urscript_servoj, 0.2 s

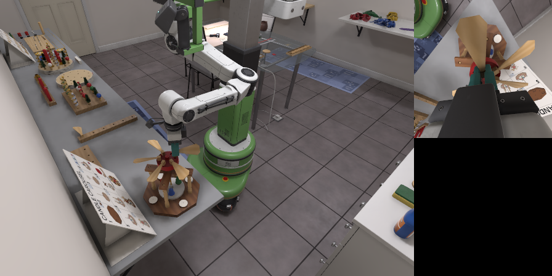R joints -106 77 89 106 -76 -92 -149, 598 349 1027, 4 2 -100, 51 86 3, 12. Torso joints 515. Base. Camera 952 977 1718, -48 -58 -66, -78 63 1
servoj([-1.8474, 1.3427, 1.5540, 1.8515, -1.3302, -1.6143, -2.6028])
rq_move(221)
set_torso([0.515])
set_base([0.000, 0.000, 0.0000])

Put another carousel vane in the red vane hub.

servoj([-1.8556, 1.3290, 1.5637, 1.8602, -1.3072, -1.5976, -2.6123])
rq_move(255)
set_base([0.000, 0.000, -0.0003])
